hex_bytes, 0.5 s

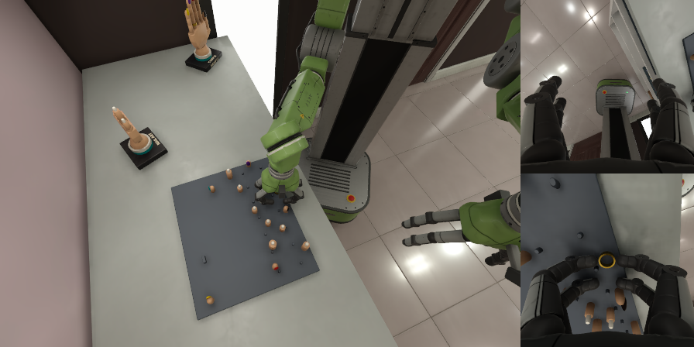R 43 632 272, 0 100 -4, 100 0 4, 23, tips 18 -20 131, 18 20 130, -18 20 131, -18 -20 131. L 360 471 107, 0 100 0, -97 0 24, 126, tips 18 74 147, 18 -74 147, -18 -74 147, -18 74 147. Base. Camera 638, -1 87 48, 100 1 0

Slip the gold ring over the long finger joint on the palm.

800800800800800800D538007EE7FF8007F380280079C800800863801800800800800800800000800800800800800800800800800800800800800800800
